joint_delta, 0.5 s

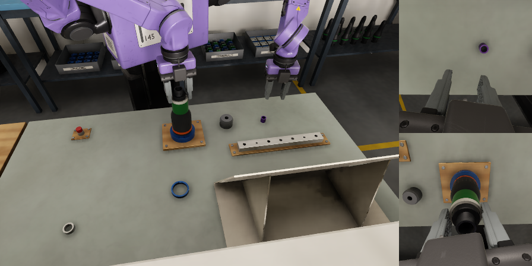R joints 140 26 53 132 -40 -68 114, 328 -71 172, 0 0 -100, -25 -97 0, 48. L joints 147 33 13 125 -47 -48 22, 410 254 92, 0 0 -100, -57 -82 0, 42. Torso joints 735. Base. Camera 838 -314 601, -59 36 -72, 53 85 -2

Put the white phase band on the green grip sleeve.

R499499499500498502501526 B500500500
